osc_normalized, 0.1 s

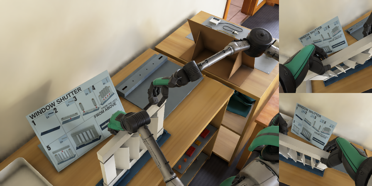R 554 185 279, 2 34 -94, 100 -2 1, 22, tips 15 25 124, 21 62 125, 4 63 125, -13 63 122, -27 63 109. L 554 373 285, 1 -18 -98, -100 3 -2, 22, tips 16 -25 124, 21 -62 126, 4 -63 125, -12 -62 121, -28 -60 109. Base. Camera 92 843 1174, 44 -53 -72, -77 -64 0

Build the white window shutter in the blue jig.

[0.001, 0.000, -0.021, 0.000, 0.000, 0.000, 0.85, 0.000, 0.000, 0.000, 0.000, 0.000, 0.000, 0.000, 0.000, 0.000, 0.000, 0.000, 0.000, 0.000, 0.000, 0.000, -0.002, -0.002, -0.022, 0.003, 0.000, 0.005, 0.85, 0.000, 0.000, 0.000, 0.000, 0.000, 0.000, 0.000, 0.000, 0.000, 0.000, 0.000, 0.000, 0.000, 0.000, 0.000, 0.000, 0.000, 0.000]
